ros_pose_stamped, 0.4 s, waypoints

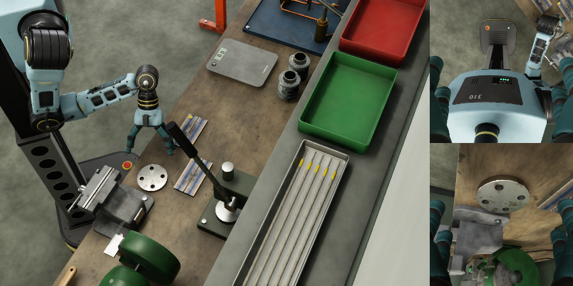R 247 -324 89, -20 -48 -85, 92 -38 0, 112, tips 19 -64 131, 19 64 131, -19 64 131, -19 -64 131. L 284 -37 665, 0 0 -100, 0 -100 0, 112, tips 19 66 131, 19 -66 131, -19 -66 131, -19 66 131. Camera 217 -1197 1374, 14 53 -83, 95 -31 -4
right_pose: {position: {x: 0.2472, y: -0.3241, z: 0.0893}, orientation: {x: 0.800, y: 0.535, z: -0.225, w: 0.149}}
right_gripper: {position: 0.1117}
right_thumb: {thumb_x: 0.0186, thumb_y: -0.0643, thumb_z: 0.1313}
right_index: {index_x: 0.0186, index_y: 0.0644, index_z: 0.1313}
right_middle: {middle_x: -0.0186, middle_y: 0.0644, middle_z: 0.1313}
right_ring: {ring_x: -0.0186, ring_y: -0.0644, ring_z: 0.1313}
left_pose: {position: {x: 0.2836, y: -0.0374, z: 0.6652}, orientation: {x: -1.000, y: 0.000, z: 0.001, w: 0.000}}
left_gripper: {position: 0.1117}
left_thumb: {thumb_x: 0.0186, thumb_y: 0.0661, thumb_z: 0.1310}
left_index: {index_x: 0.0186, index_y: -0.0661, index_z: 0.1310}
left_middle: {middle_x: -0.0186, middle_y: -0.0661, middle_z: 0.1310}
left_ring: {ring_x: -0.0186, ring_y: 0.0661, ring_z: 0.1310}

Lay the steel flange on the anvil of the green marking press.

right_pose: {position: {x: 0.2315, y: -0.3662, z: 0.0619}, orientation: {x: 0.767, y: 0.517, z: -0.315, w: 0.210}}
right_gripper: {position: 0.1073}
right_thumb: {thumb_x: 0.0186, thumb_y: -0.0631, thumb_z: 0.1312}
right_index: {index_x: 0.0186, index_y: 0.0627, index_z: 0.1316}
right_middle: {middle_x: -0.0186, middle_y: 0.0627, middle_z: 0.1316}
right_ring: {ring_x: -0.0186, ring_y: -0.0627, ring_z: 0.1316}
left_pose: {position: {x: 0.2835, y: -0.0377, z: 0.6652}, orientation: {x: -1.000, y: 0.000, z: 0.001, w: 0.001}}
